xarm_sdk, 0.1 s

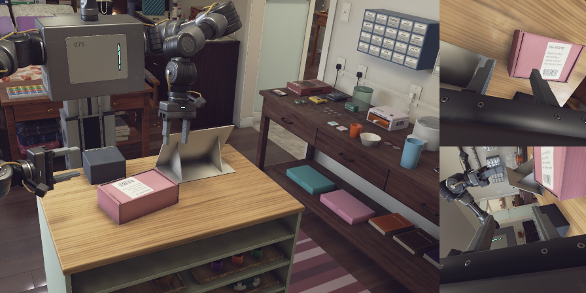R 598 -230 181, -27 96 -9, 8 -7 -99, 60. L 575 83 187, 18 -13 -98, 18 -97 16, 60. Base. Camera 1722 -448 771, -77 47 -43, 49 87 7
right.set_servo_cartesian([598.3, -230.0, 180.6, -95.0, -3.3, 16.1])
right.set_gripper_position(463)
left.set_servo_cartesian([574.8, 82.9, 187.1, 170.6, -8.4, 11.8])
left.set_gripper_position(461)
base.move(0.0, 0.0, 0.0)

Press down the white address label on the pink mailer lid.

right.set_servo_cartesian([598.6, -229.8, 180.5, -95.0, -3.3, 16.1])
left.set_servo_cartesian([577.4, 106.2, 198.2, 170.3, -8.1, 11.9])
